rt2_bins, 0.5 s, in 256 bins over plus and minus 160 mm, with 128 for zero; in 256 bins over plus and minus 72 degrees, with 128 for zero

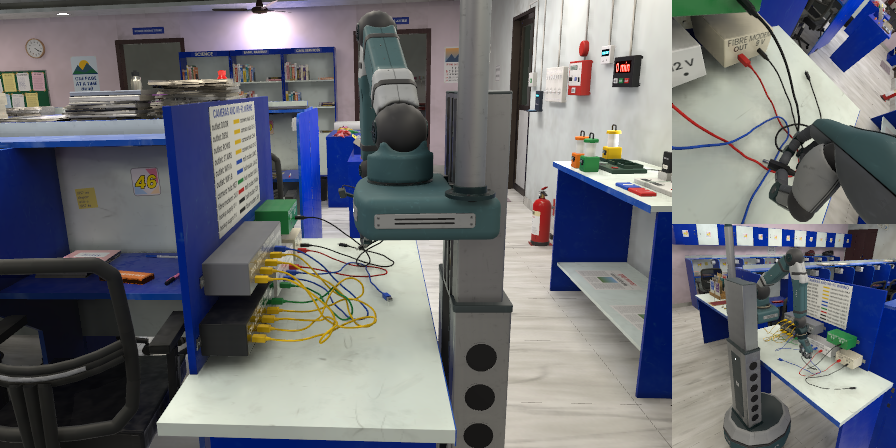R 142 -347 88, 1 38 -93, 6 -92 -38, 1, tips 17 35 106, 20 56 108, 7 45 63. Base. Camera 110 1177 546, 7 -97 -24, -100 -7 -3

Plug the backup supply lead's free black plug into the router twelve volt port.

0 173 122 115 103 86 92 255 128 128 128 128 128 128 128 128 128 128 128 128
